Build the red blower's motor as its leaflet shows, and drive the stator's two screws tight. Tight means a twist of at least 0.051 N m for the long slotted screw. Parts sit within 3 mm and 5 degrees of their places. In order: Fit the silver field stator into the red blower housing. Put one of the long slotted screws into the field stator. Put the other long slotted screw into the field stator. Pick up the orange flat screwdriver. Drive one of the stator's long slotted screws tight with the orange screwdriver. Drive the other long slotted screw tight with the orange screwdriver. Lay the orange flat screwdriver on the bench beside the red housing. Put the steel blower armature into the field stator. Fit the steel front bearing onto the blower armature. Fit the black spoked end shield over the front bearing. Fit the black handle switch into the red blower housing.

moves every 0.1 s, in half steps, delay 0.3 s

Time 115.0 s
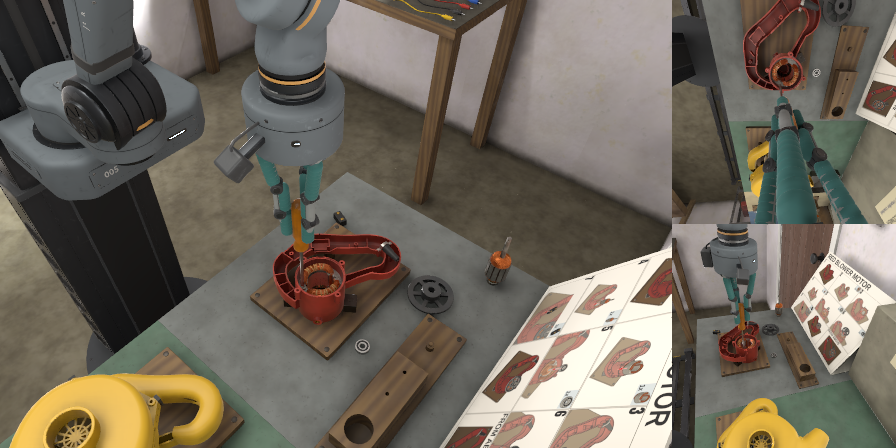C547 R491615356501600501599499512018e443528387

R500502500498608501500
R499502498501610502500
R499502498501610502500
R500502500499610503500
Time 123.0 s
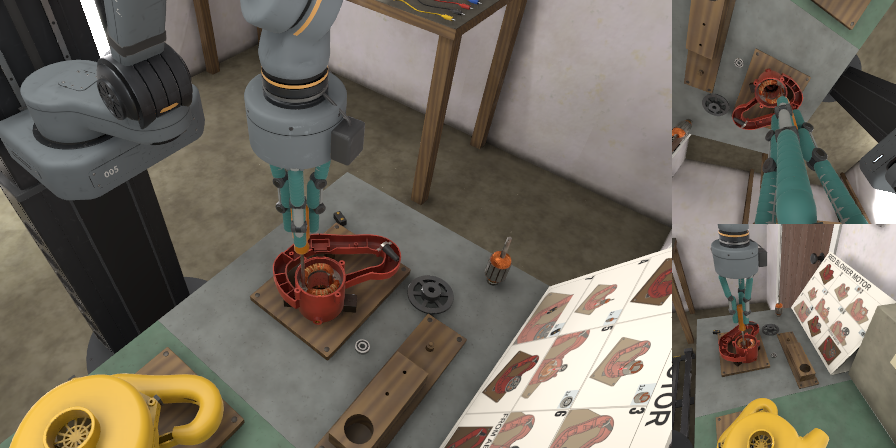C547 R491615356499600501409500459018e450529395

hold
R500502500500536500500
R500502500500566500500e510502512
R500502500500548500500
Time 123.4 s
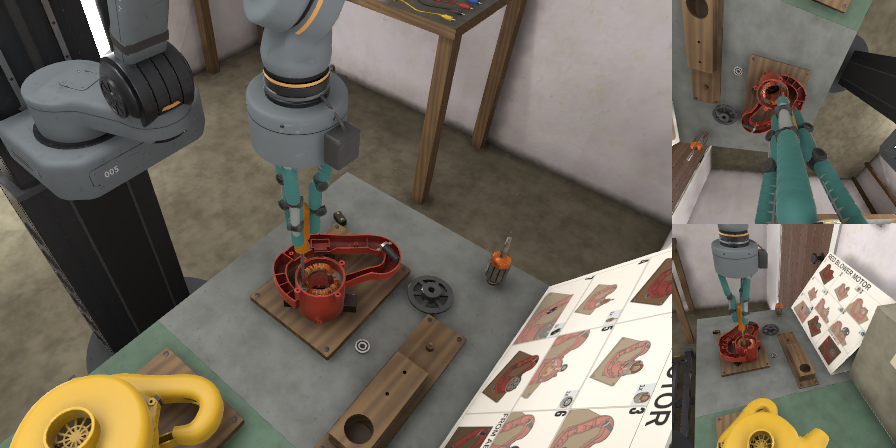C547 R491615356499600500405499469018e450529396

R501502502498518501500
hold
R500502500500502500500
R499502498500498500500
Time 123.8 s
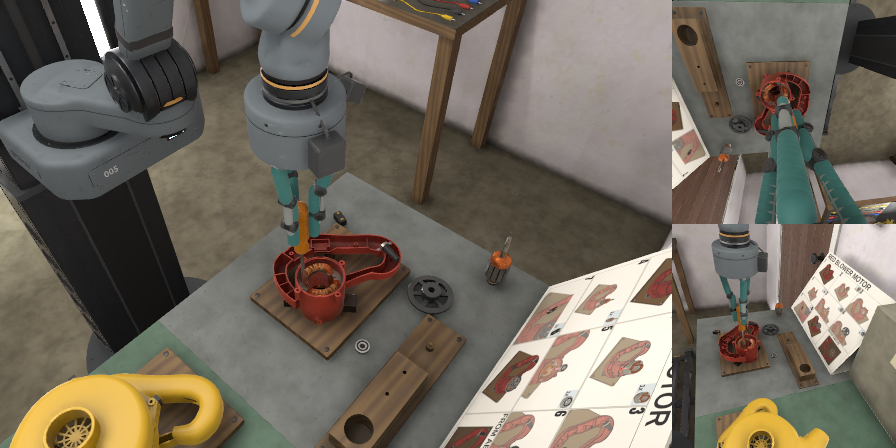C547 R491615356499600500400499499018e452529397

R499502498500484500500
R500498500500472500500
R499482503498488501500
R498466508495504503500
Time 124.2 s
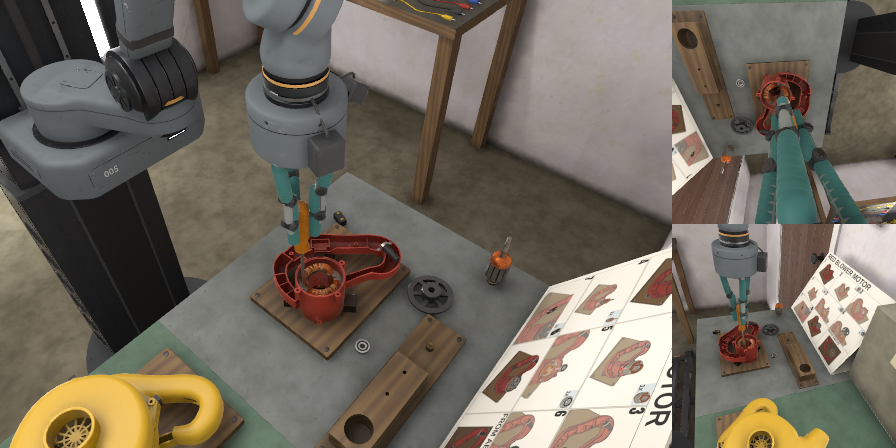C547 R491615357499600500400499498018e451529397

R494470525486478509500
R491484541480440517500
R488496548479420523500
R488502548482418528500
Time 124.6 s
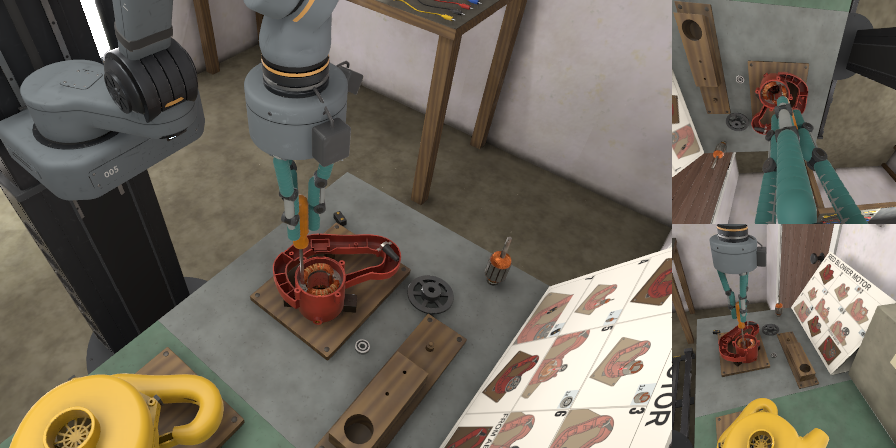C547 R491611357498600497401497489018e450528401

R487510546484418534500
R487514546486418537500
R488520545488420541500
R487526546490424544500
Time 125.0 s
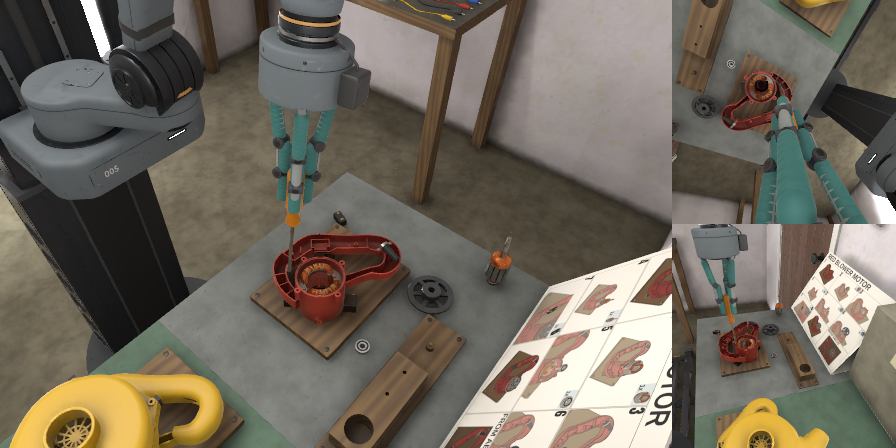C547 R488610368487597477425476439018e448527414

R486534545492426548500
R486542545494428551500
R486554542496432554500
R487566539498436556500
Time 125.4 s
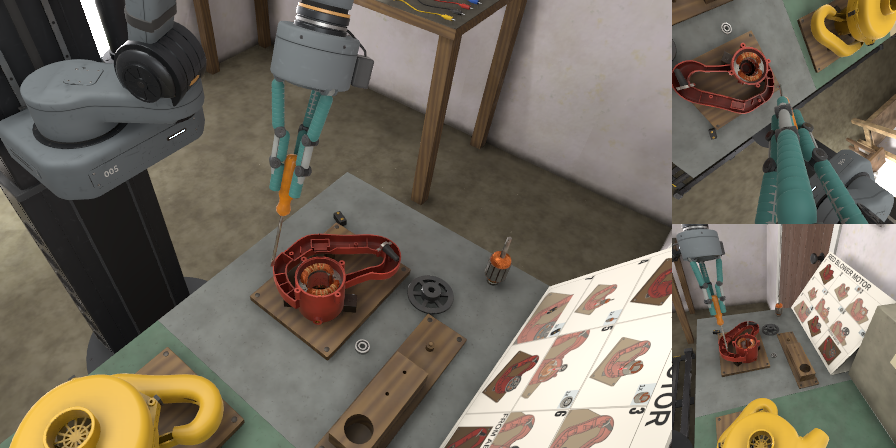C547 R486615378477588458482454413018e451527422

R490578532499450548500
R492584524502464537500
R494574513503482519500
R496554505502494506500
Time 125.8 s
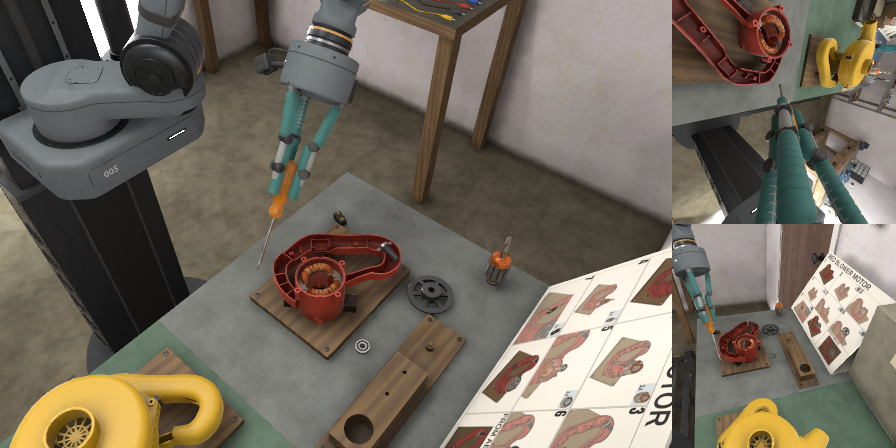C547 R483628386468575441544457421018e468533430

R498528501
R500508500503500498507
hold
R500500500502500499500
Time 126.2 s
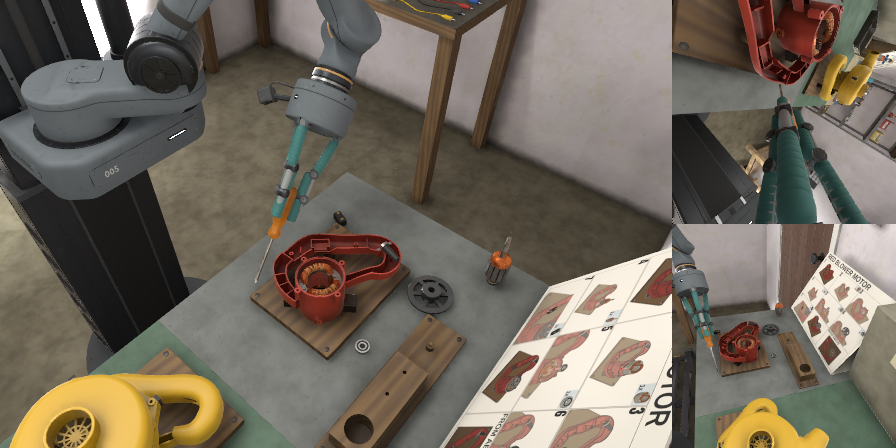C547 R482642389466570437559464428018e479540433

hold
hold
hold
hold
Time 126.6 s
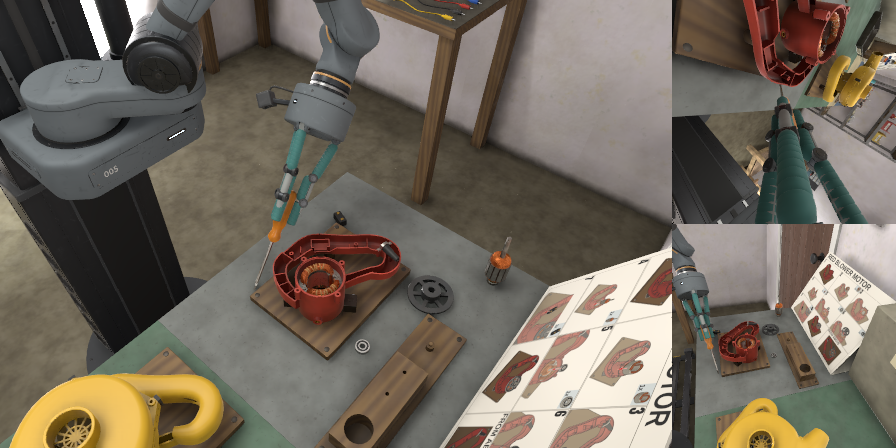C547 R482642389466571438558464427018e478539433

R505514511
R512528523
R514538526
R515544524
R511550517507500496504
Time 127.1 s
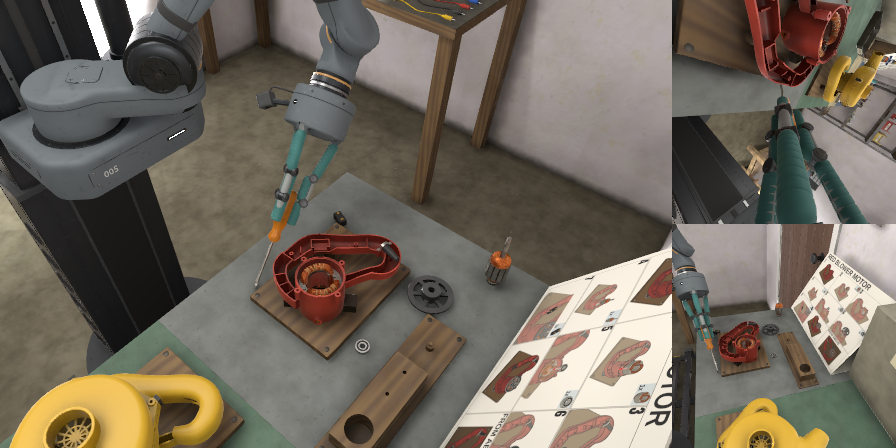C547 R483644390466570437558464427019e481542435

R508552509508498495490
R506544501
R506532501
R508528497
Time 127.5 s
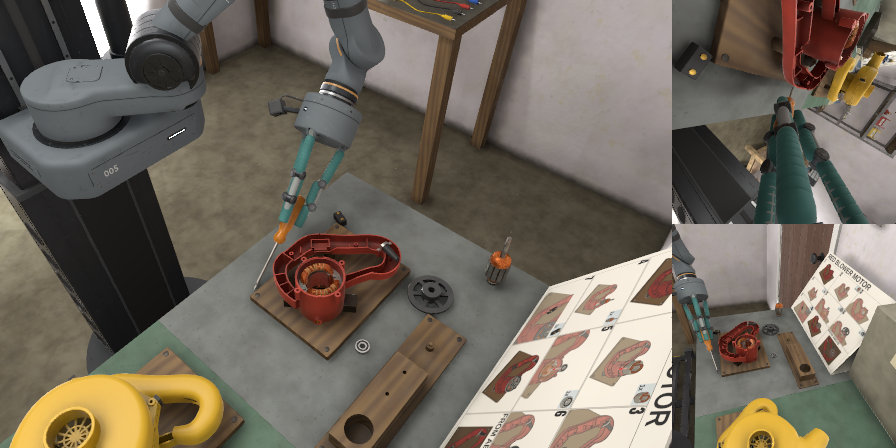C547 R485652395465567435559462429025e489549440

R507526496
R506520494
R507512496507496496510
hold
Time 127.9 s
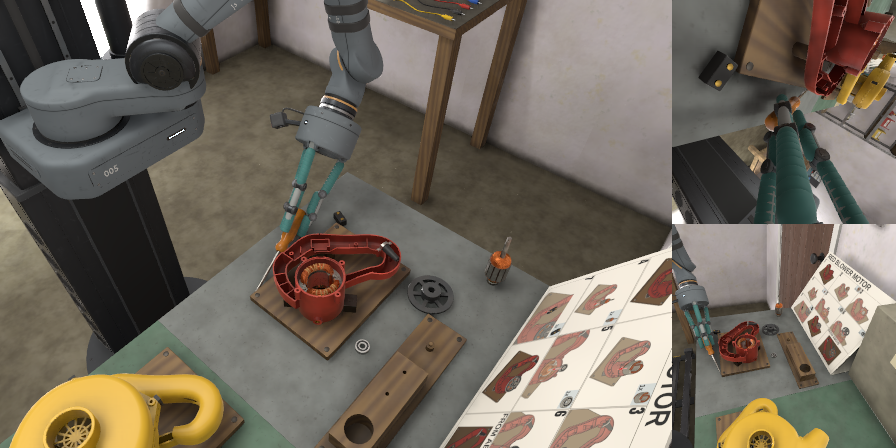C547 R485658396464568436558463428024e492553440

R504502495
hold
hold
R500500500
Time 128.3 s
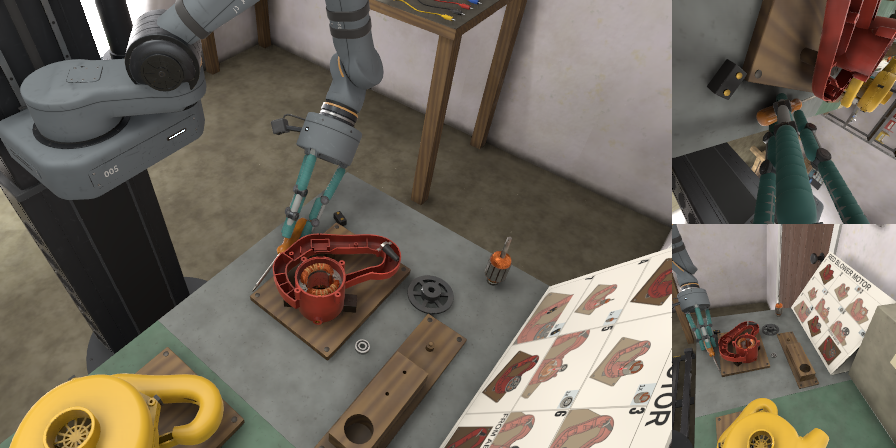C547 R486660395466570437558463427034e492553439

hold
hold
R500476500
R504450500503500498490
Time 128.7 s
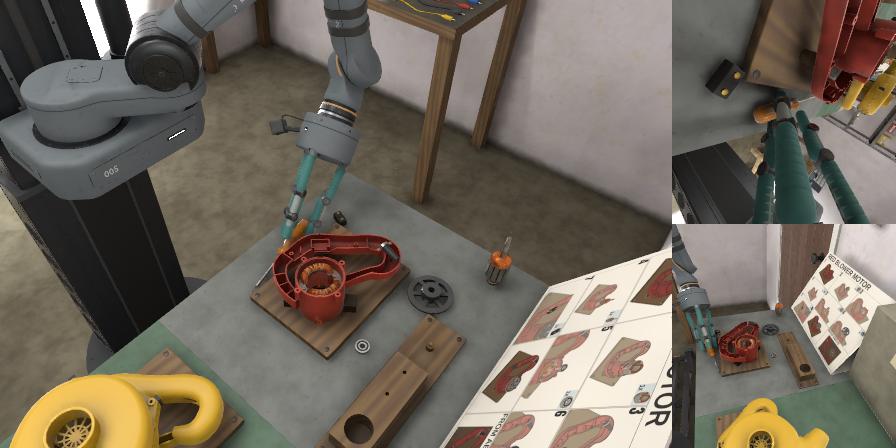C547 R486660395467571438558464427034e491552439

R516438495513500487500
R527438490524500475500
R536448486534500467500
R543460485536498463500
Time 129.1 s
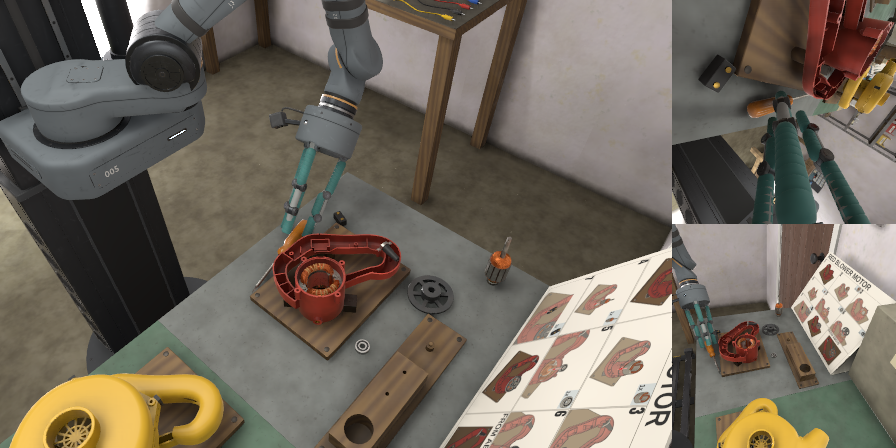C547 R487653395468573439558464427030e483544436

R547470484534498460500
R551474484533500458500
R562474482534500457500
R573472480533500455500
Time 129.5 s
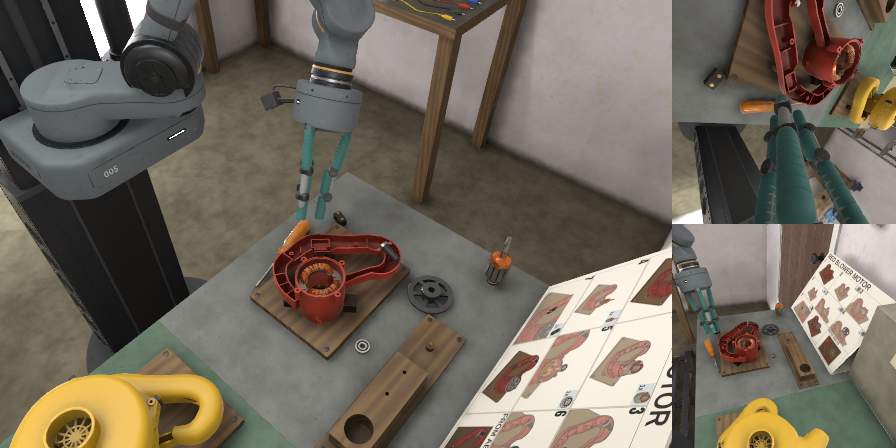C547 R495642392490591459550469420024e461530423

R588472475529502460500
R599474473525504468500
R604476474518506479500
R605480476511508488500
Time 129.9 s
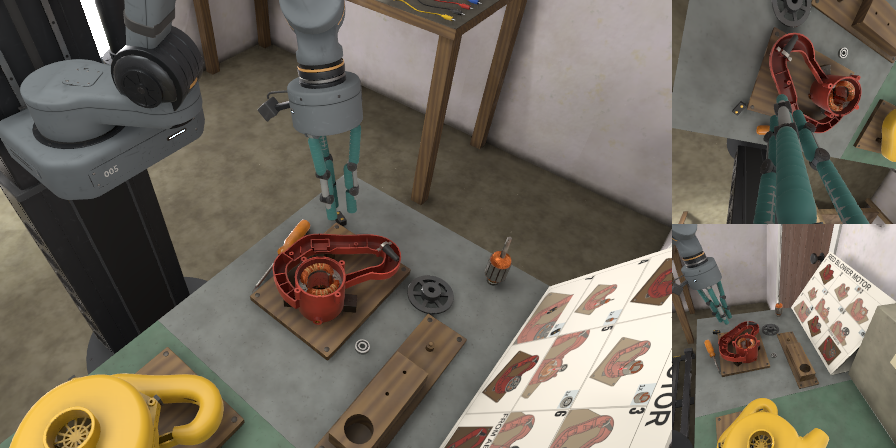C547 R508636388521596481541473413024e450527412

R606484480504510495500
R604486481498512501500
R606490480497512502500
R605494479498510501500
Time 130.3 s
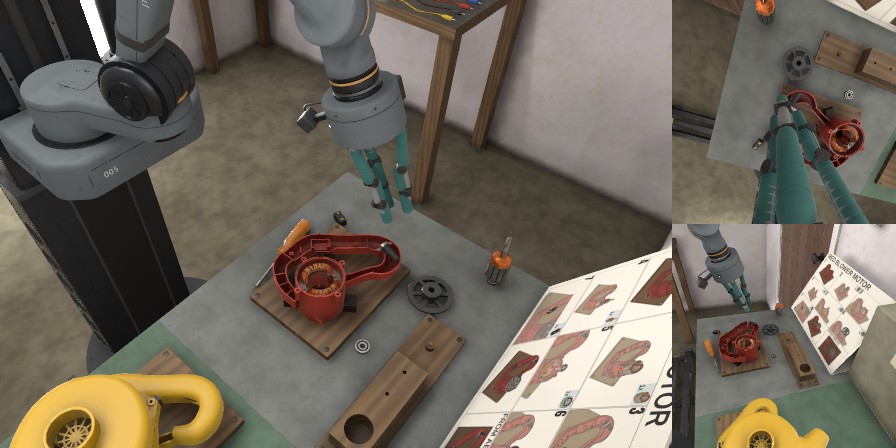C547 R530631382532594489533478408024e461531404

R604498477502510496500
R597502477506508494500
R576510482508506490500
R555514486507504489500
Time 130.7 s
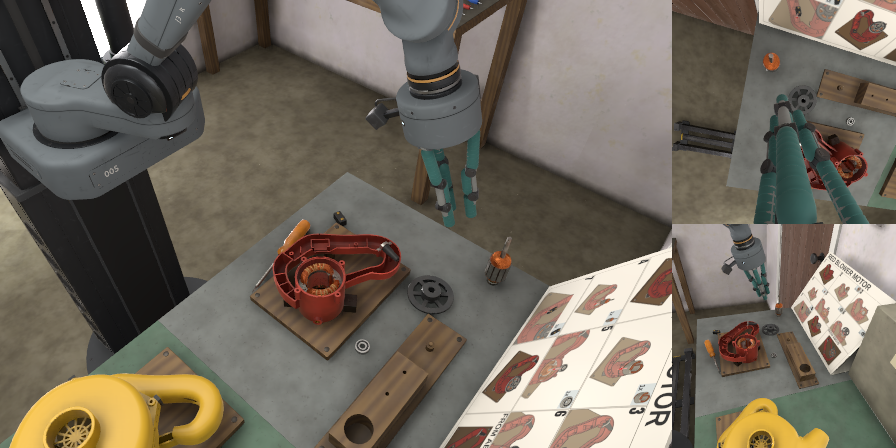C547 R553628377529595486526478406024e479542402

R529510493505502492500
R509504499502500496500
R501502502
hold
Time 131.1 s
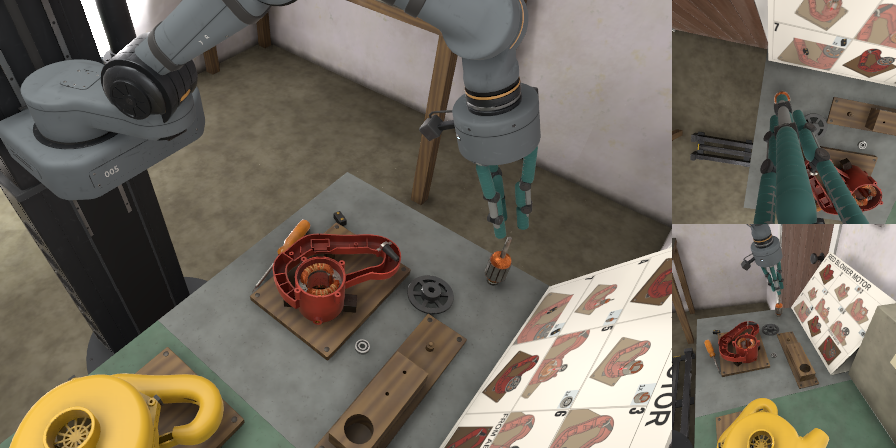C547 R567630373533594490521482404024e487550397

R500504500
R504514500
R509524499
R506526498
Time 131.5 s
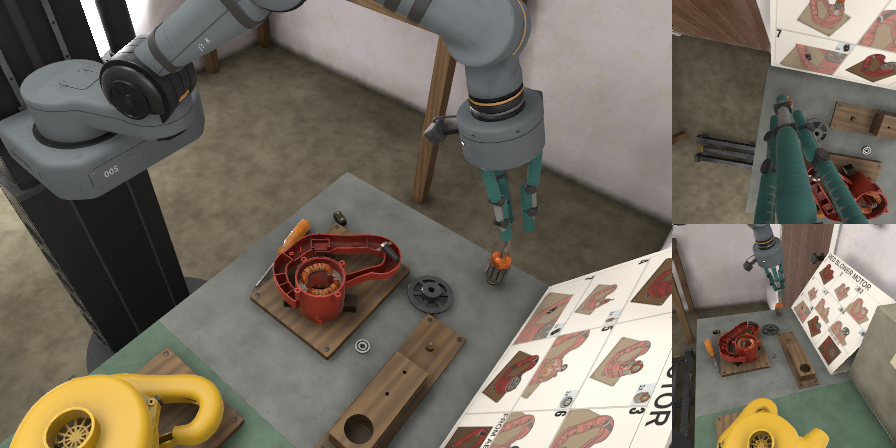C547 R568630373534593490521482404024e487550397

R503524501
R500522500
R500520500
R500512500
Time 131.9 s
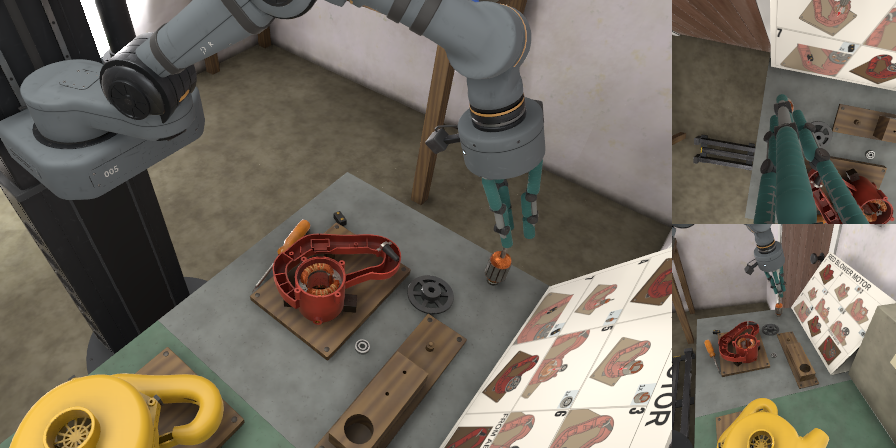C547 R569635373534593490521482404024e489552397

R500504500500500500483
hold
hold
hold
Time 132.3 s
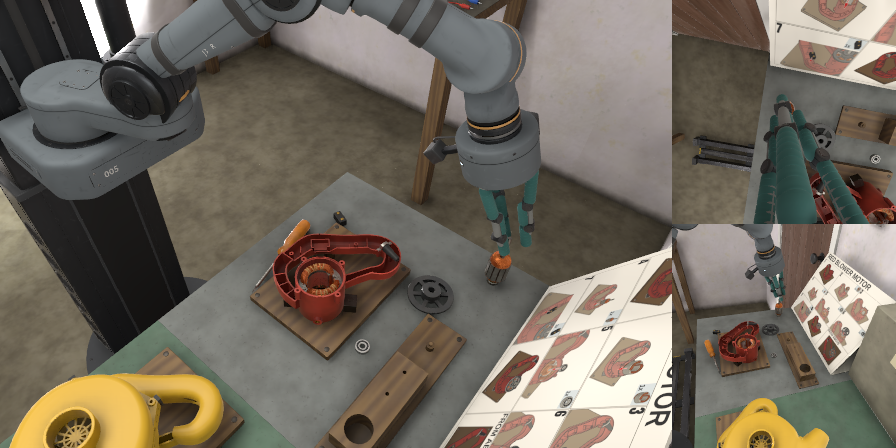C547 R569638373534593490521482404024e489553397

hold
hold
R500500500500500500497
hold
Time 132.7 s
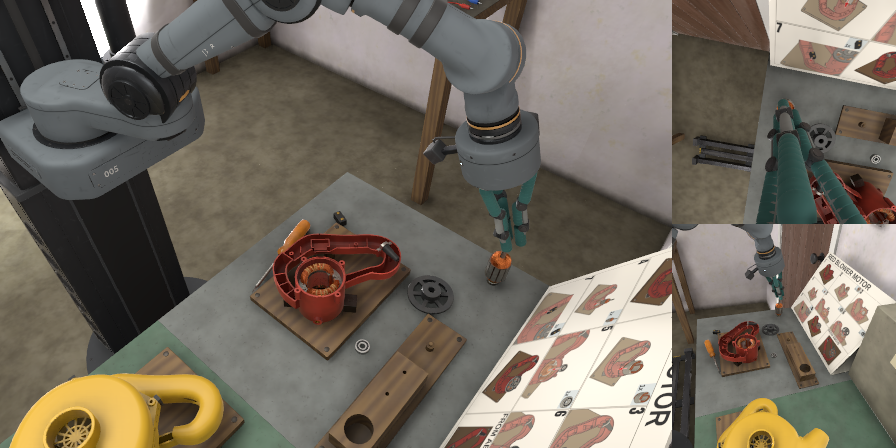C547 R569638373534593490521483404010e489553397

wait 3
R488478496
R471458492500502500500
R444446486500504500500
R418446483500506500500
R404450480503506501500e423438506
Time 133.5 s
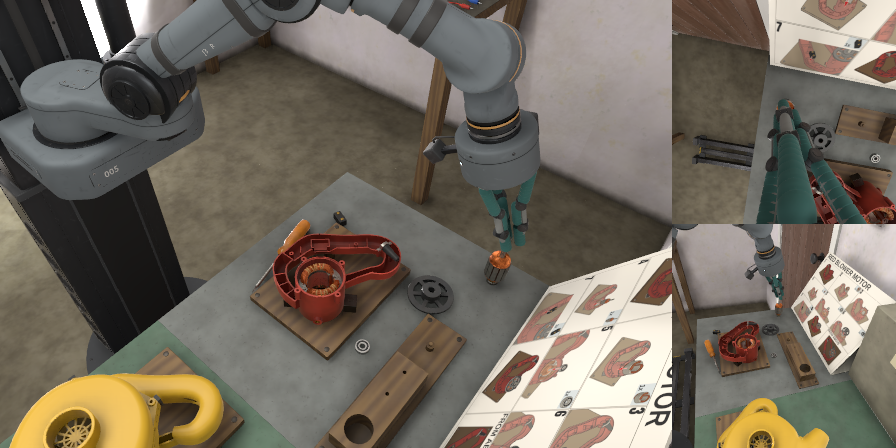C547 R567636373534593490521483404010e486550397

R400454480504506502500e422446507
R400458480502506503500e421452505
R399462479500508504500e419460504
R398464477502508503500e418466505
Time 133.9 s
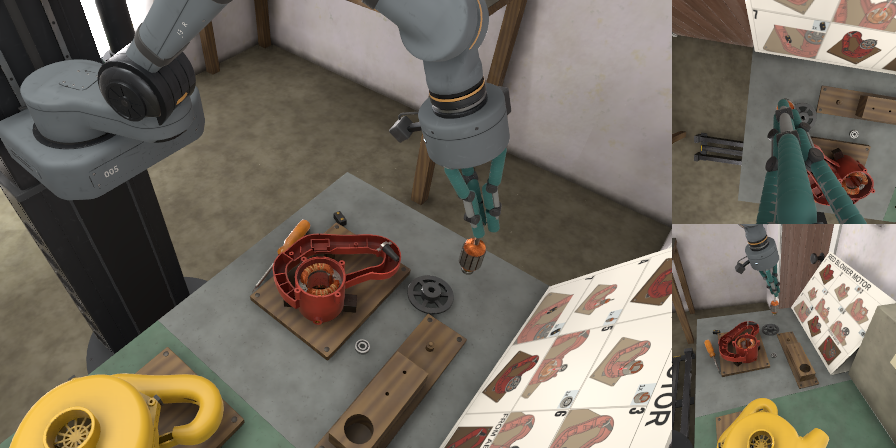C547 R550625369534593490517483403010e470537398

R396466478502506503500
R396468478502506503500
R395474479502508503500
R396482478502508503500
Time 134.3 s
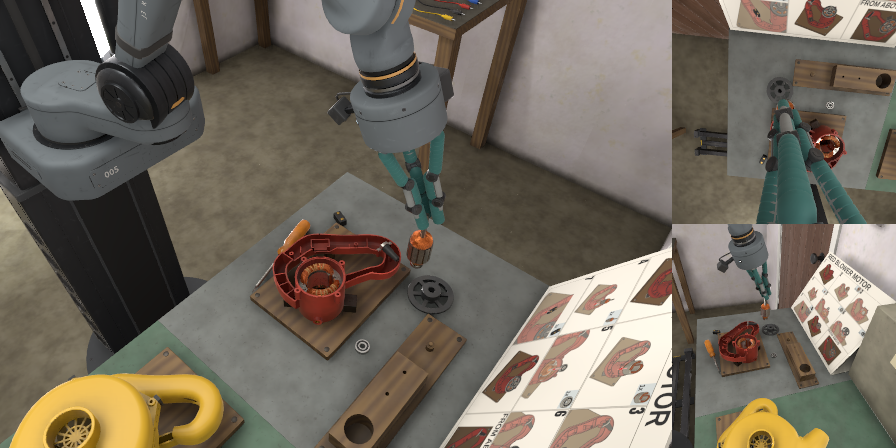C547 R528617365533594489512484402010e452529399

R402494479502506503500
R429518486502504503500
R460540492
R483548496499502503500
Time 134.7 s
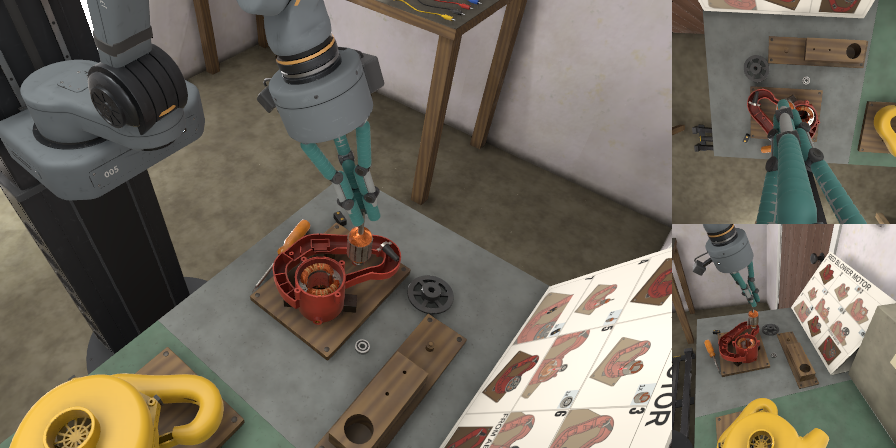C547 R506612360532594488507485401009e434526402

R494544499
R498524501
hold
hold
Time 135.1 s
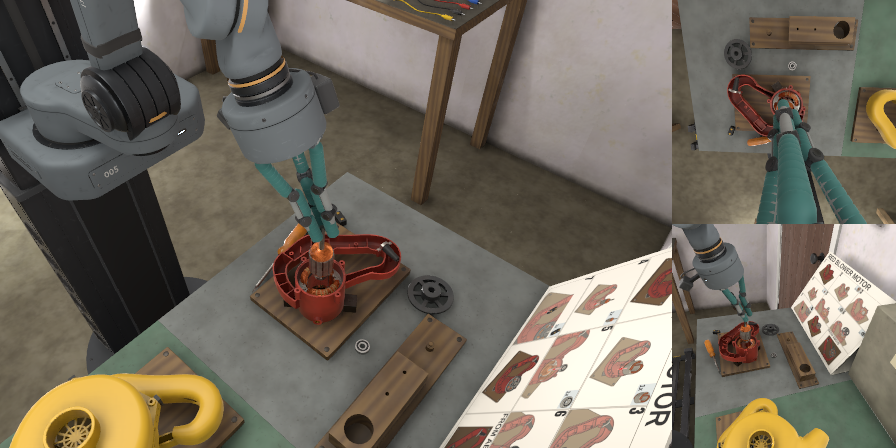C547 R498620359531594488505485401009e434526401

R500514500501500502500
R502526499
R502526499501500502500
R499518498
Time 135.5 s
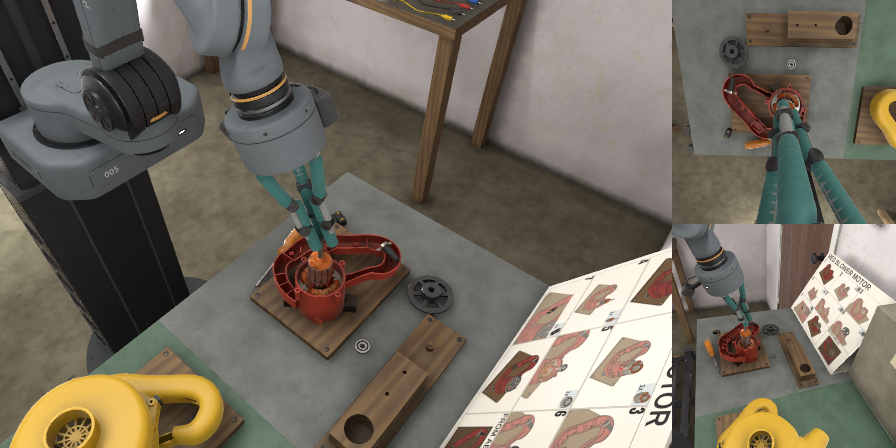C547 R498622359531594488505485401009e435526400

R498508501
hold
hold
R500514500
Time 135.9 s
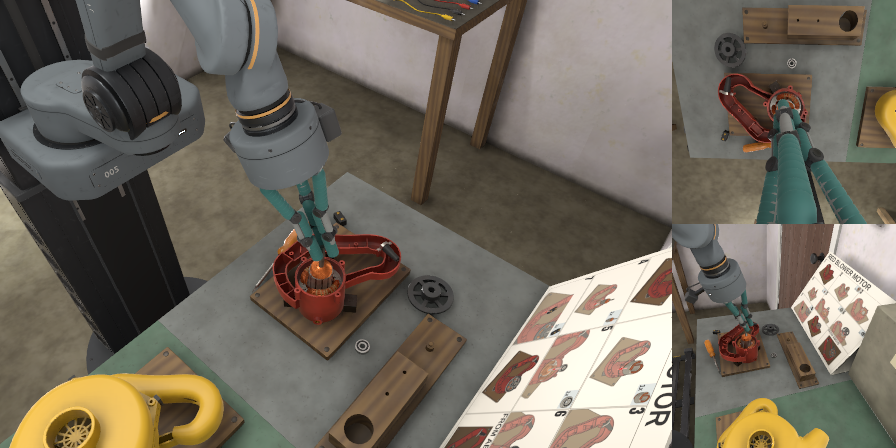C547 R498628359530595488505486401009e437526398

R499526498
R498526501
R500518500
R498514501
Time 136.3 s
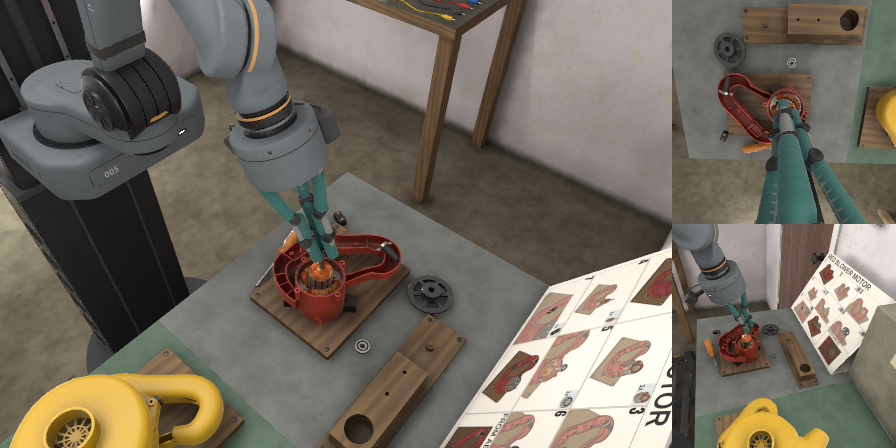C547 R498630359530595488505486401009e439526397

R499518498
hold
hold
hold
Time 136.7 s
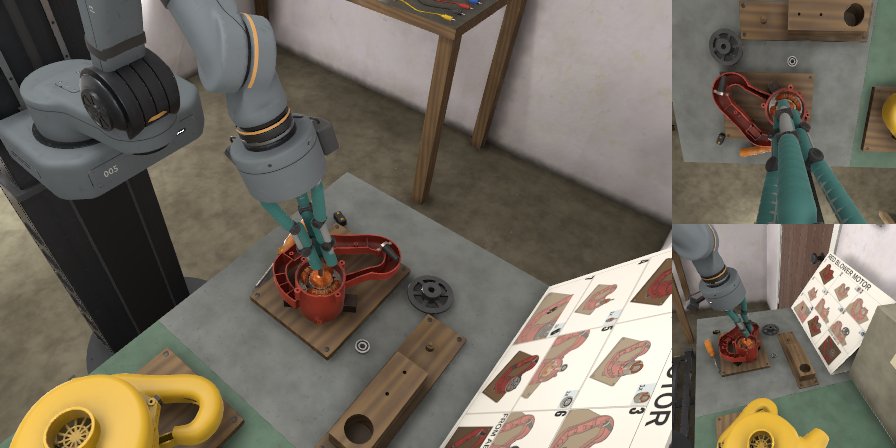C547 R498634359530595488506486401009e441527395

R502500499500500500519
hold
hold
hold
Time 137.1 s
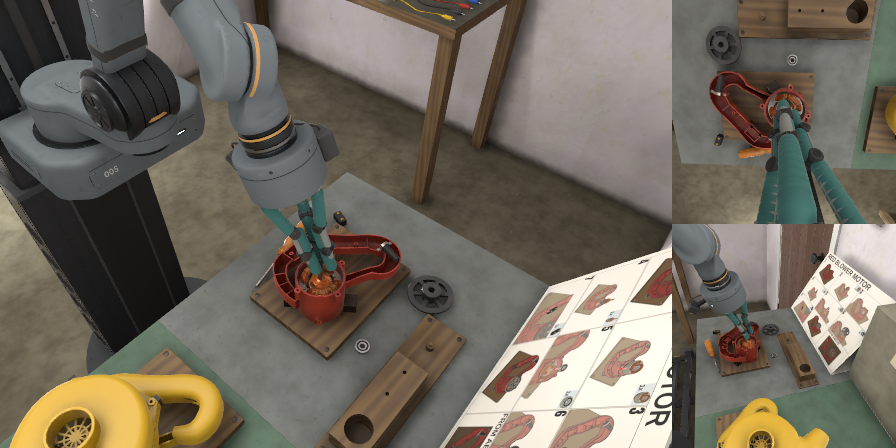C547 R498635359529595489506486401009e441527395

hold
hold
hold
hold
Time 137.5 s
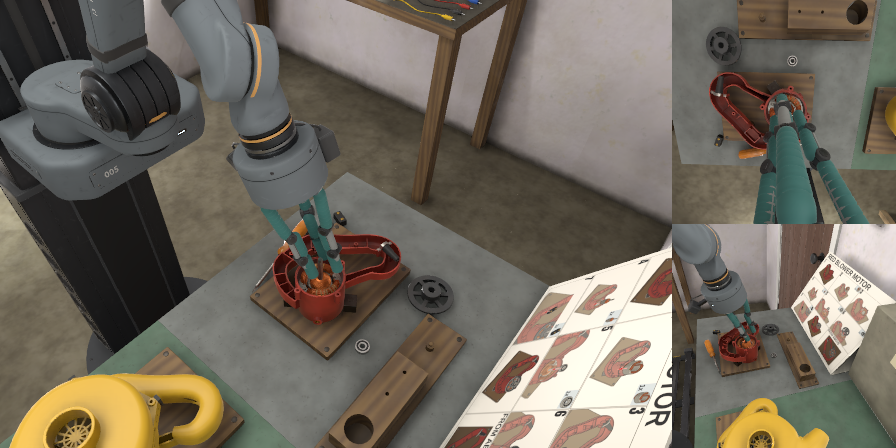C547 R498635359529595489506486401029e441527395

R500476500
R504456495500504500506
R523462473498528501500
R546486450499552503500
R558520438502562503500
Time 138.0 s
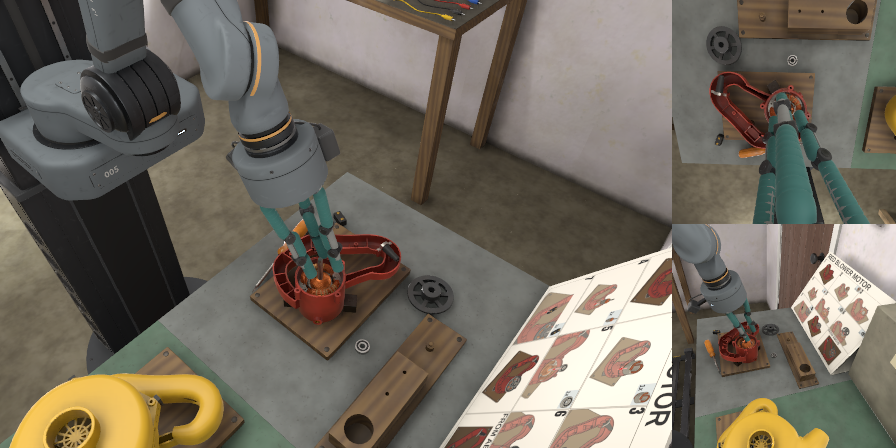C547 R498632359530595488505486401029e439526397

R555548437501560502500
R544566446499552503500
R535574461497540502500
R524568478497524502500
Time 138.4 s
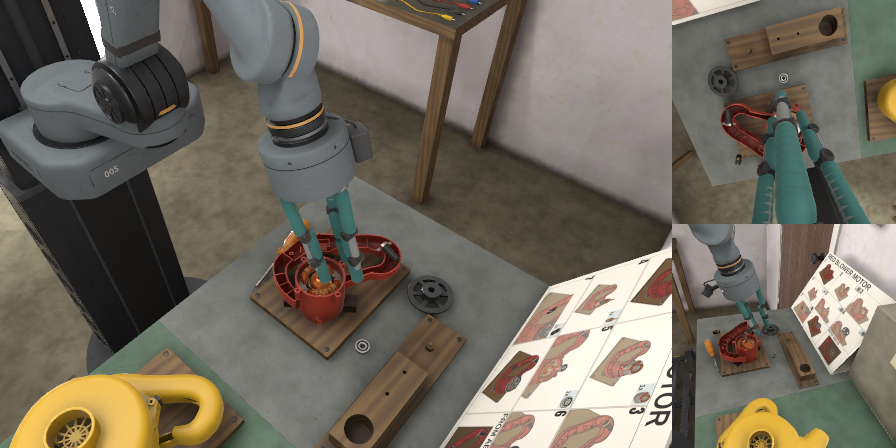C547 R507631348522596481470488405035e454531393

R512552490496512500500
R502528496
hold
R500500500
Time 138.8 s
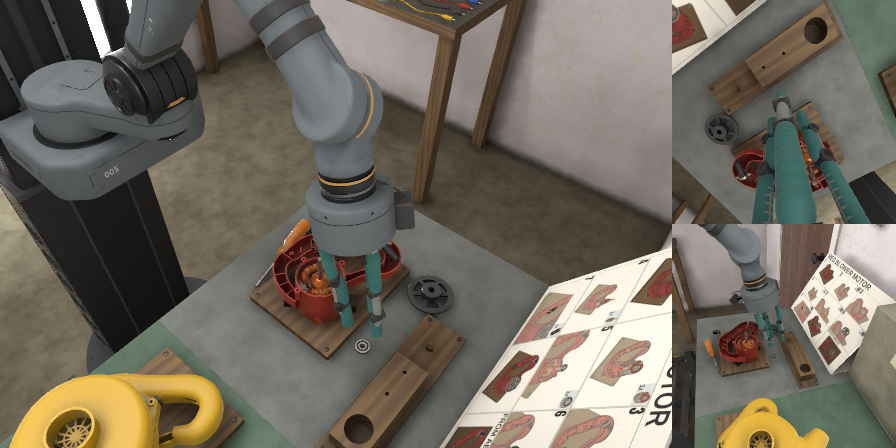C547 R514646341514596476448486416035e468539388

hold
R500504500
R502522499
R502542499
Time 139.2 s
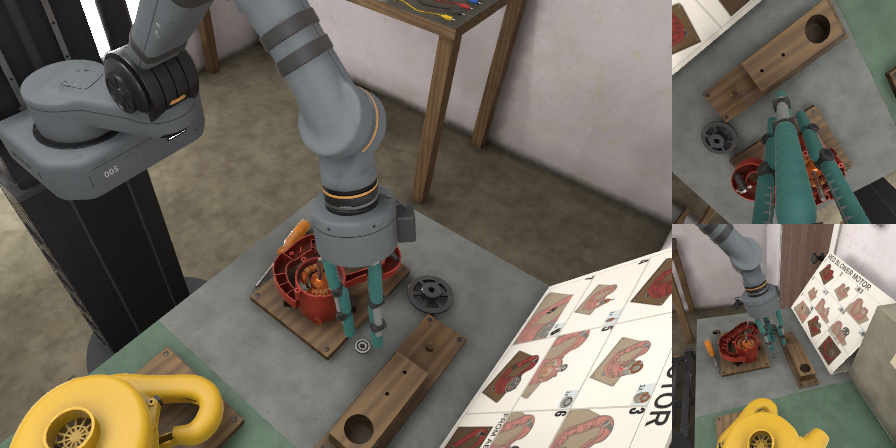C547 R514648341514596474447485416035e468539388

R502552499
R502548499
R500536500
R498528501
